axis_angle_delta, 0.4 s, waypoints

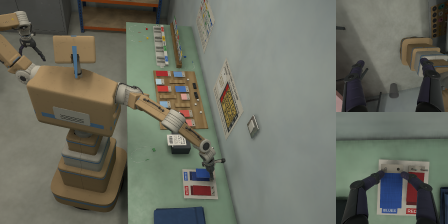R -146 -807 78, 7 -35 -93, -98 -19 0, 37, tips 0 -26 146, 0 28 147. L 288 412 235, 0 0 -100, 0 -100 0, 126, tips 0 75 146, 0 -74 147. Base. Camera -915 -454 1528, 62 -2 -79, 16 -98 15

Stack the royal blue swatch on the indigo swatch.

right position: 0.0 0.0 -1.2; rotation: -0.63 0.59 -0.50 0.5; gripper: 2.2; thumb: 0.0 2.8 -1.3; index: 0.0 -4.1 -2.0
left position: 0.0 0.0 0.0
